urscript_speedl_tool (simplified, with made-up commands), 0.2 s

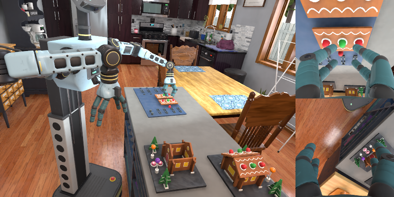R -117 363 598, 0 100 0, 60 0 80, 112, tips 19 -66 131, 19 66 131, -19 66 131, -19 -66 131. L 214 569 1285, 7 94 -33, 97 1 24, 30, tips 19 23 131, 19 -23 131, -19 -23 131, -19 23 131. Base. Camera 653, 3 43 90, 100 -8 0

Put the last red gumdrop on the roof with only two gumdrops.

right: speedl(in_tool([-0.001, 0.002, 0.000, 0.00, 0.00, 0.00]), a=5)
right: rq_move(0)
right: set_thumb([0.000, 0.000, 0.000])
right: set_index([0.000, 0.000, 0.000])
right: set_middle([0.000, 0.000, 0.000])
right: set_ring([0.000, 0.000, 0.000])
left: speedl(in_tool([-0.151, -0.028, 0.096, 0.01, 0.00, 0.09]), a=5)
left: rq_move(186)
left: set_thumb([0.000, 0.000, 0.000])
left: set_index([0.000, 0.000, 0.000])
left: set_middle([0.000, 0.000, 0.000])
left: set_ring([0.000, 0.000, 0.000])
set_base([0.000, 0.000, 0.00])
